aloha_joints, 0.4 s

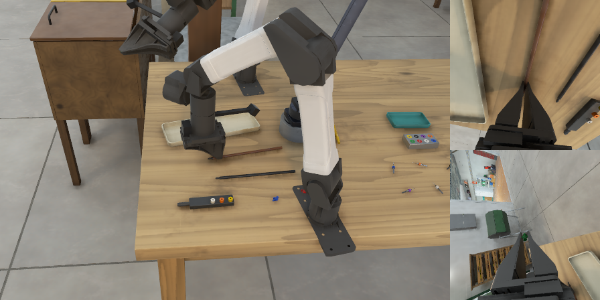R joints 31 -17 126 9 91 -111, 438 -120 229, 75 45 -48, -20 -54 -82, 11. L joints 46 16 112 52 89 47, 238 65 12, -1 -1 -100, -1 100 -1, 6. Camera 452 842 708, -21 -73 -64, -97 25 4
[0.806, 0.276, 1.955, 0.906, 1.558, 0.817, 0.08, 0.547, -0.292, 2.203, 0.161, 1.580, -1.931, 0.15]

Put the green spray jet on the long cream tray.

[0.814, 0.276, 1.954, 0.894, 1.555, 0.823, 0.29, 0.547, -0.292, 2.203, 0.161, 1.580, -1.931, 0.11]
